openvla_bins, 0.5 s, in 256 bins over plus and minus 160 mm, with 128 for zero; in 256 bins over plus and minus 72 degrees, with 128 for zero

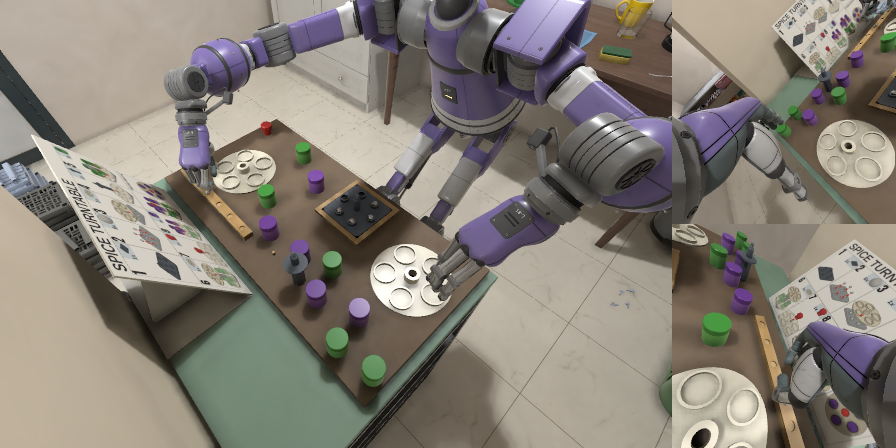R -297 -101 823, 3 62 78, 4 78 -62, 9, tips 18 29 106, 18 64 108, 6 43 74, -10 40 66. L 200 64 515, 2 62 79, 93 -29 20, 96, tips 15 12 123, 21 -106 124, 4 -106 125, -13 -107 122. Base. Camera 652, -3 -62 -79

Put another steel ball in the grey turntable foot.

109 135 142 128 128 128 24 128 128 128 128 128 128 128 128 128 128 128 128 128 128 128 128 128 128 255 128 128 128 128 128 128 128 128 128 128 128 128 128 128 128
